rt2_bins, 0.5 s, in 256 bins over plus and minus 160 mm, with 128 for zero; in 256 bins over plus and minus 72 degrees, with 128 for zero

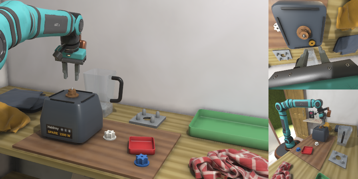R 754 -99 239, 30 5 -95, 15 98 10, 35. Camera -452 -322 539, 96 -3 -28, -2 -100 3

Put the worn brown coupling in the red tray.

0 99 123 132 120 98 146 139
